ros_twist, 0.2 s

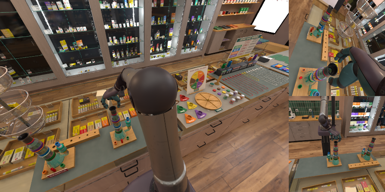R 529 101 364, 1 2 -100, 41 91 2, 54, tips 15 12 124, 24 81 125, 7 82 125, -10 40 65, -21 39 59. Base. Camera 20 120 865, 68 -31 -66, -41 -91 0

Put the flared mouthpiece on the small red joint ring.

twist: {linear: {x: -0.118, y: -0.141, z: 0.043}, angular: {x: 0.00, y: -0.01, z: -0.54}}
gripper: {position: 0.055}
thumb: {thumb_x: 0.000, thumb_y: 0.000, thumb_z: 0.000}
index: {index_x: 0.000, index_y: 0.000, index_z: 0.000}
middle: {middle_x: 0.000, middle_y: 0.000, middle_z: 0.000}
ring: {ring_x: 0.000, ring_y: 0.000, ring_z: 0.000}
little: {little_x: 0.000, little_y: 0.000, little_z: 0.000}
cmd_vel: {linear: {x: 0.000, y: 0.000}, angular: {z: 0.00}}
